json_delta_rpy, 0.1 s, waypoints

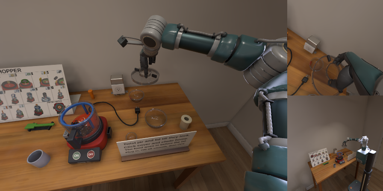R 625 -94 275, 1 0 -100, 100 -3 1, 54, tips 14 12 125, 24 80 126, 8 81 125, -10 43 56, -22 42 50. Base. Camera 137 -16 557, 74 -11 -67, -15 -99 0

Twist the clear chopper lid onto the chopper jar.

{"arm": {"position": {"x": -44.6, "y": 81.7, "z": -0.9}, "rotation": {"roll": 0.0, "pitch": 0.1, "yaw": 17.6}, "grip": 0.41, "thumb": {"thumb_x": 7.5, "thumb_y": 59.1, "thumb_z": -25.0}, "index": {"index_x": -3.2, "index_y": -32.3, "index_z": -8.3}, "middle": {"middle_x": -1.7, "middle_y": -30.8, "middle_z": -10.4}, "ring": {"ring_x": -0.1, "ring_y": 0.3, "ring_z": -0.1}, "little": {"little_x": 0.4, "little_y": 0.0, "little_z": -0.1}}, "base": {"forward": -0.8, "left": 0.0, "turn_left": 0.0}}
